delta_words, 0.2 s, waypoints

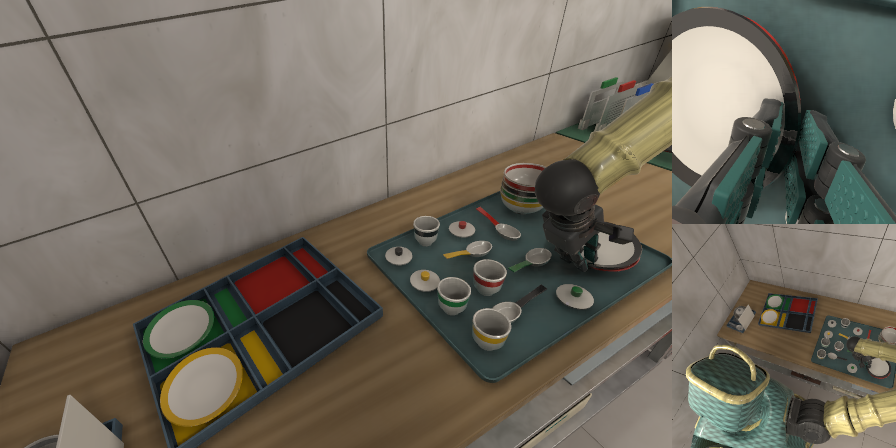R 430 518 524, 45 86 23, -77 50 -39, 15. Base. Camera 559, -6 59 80, 99 11 0

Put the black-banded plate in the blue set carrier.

R up 8 tipaway 1 tipright 2 close 14 B501500500
